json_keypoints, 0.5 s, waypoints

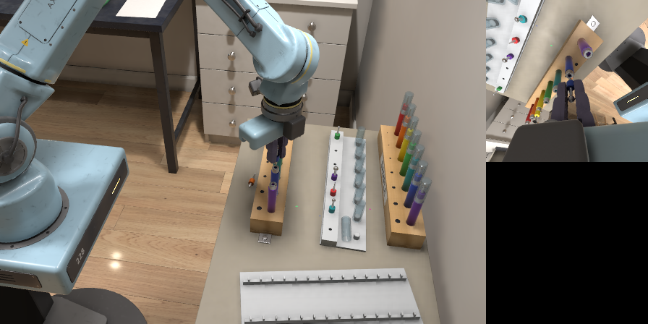R 517 133 142, 0 -1 -100, -68 -74 1, 10. Camera 546 -500 684, -11 74 -67, 99 15 1
{"arm": {"points": [516.6, 133.6, 262.4, 526.8, 143.9, 142.3, 506.3, 121.5, 142.5]}}

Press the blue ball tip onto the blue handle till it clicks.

{"arm": {"points": [517.0, 134.9, 255.1, 523.6, 141.2, 135.0, 510.1, 126.5, 135.1]}}
